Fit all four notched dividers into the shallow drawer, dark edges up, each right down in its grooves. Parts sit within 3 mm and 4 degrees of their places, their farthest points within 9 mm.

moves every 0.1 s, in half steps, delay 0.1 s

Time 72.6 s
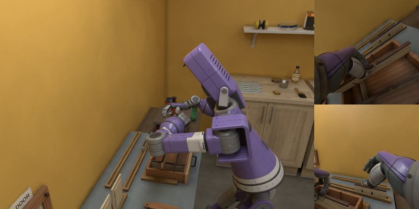C525 R515701628449561440416450520028t515525624i524568625m506568625r490540566e626700627 L512726578508600499597492476003t516462625i523443623m504443624r490460566e498671505

L499510498
L498506494
L499504491
L498506494
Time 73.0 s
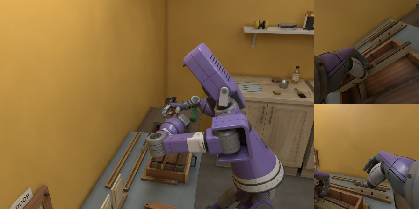C525 R515701628449561440416450520028t515525624i524568625m506568625r490540566e626700627 L512728577508600499597492476003t516462625i523443623m504443624r490460566e498672505

L498508497
L500506500
L501506502
L501506502
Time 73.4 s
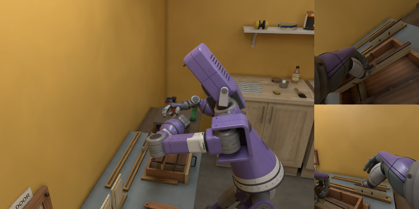C525 R515701628449561440416450520028t515525624i524568625m506568625r490540566e626700627 L512729577507600499597493476003t517462625i523443623m504443624r490460566e498672505

L500506500
L500504500
hold
hold
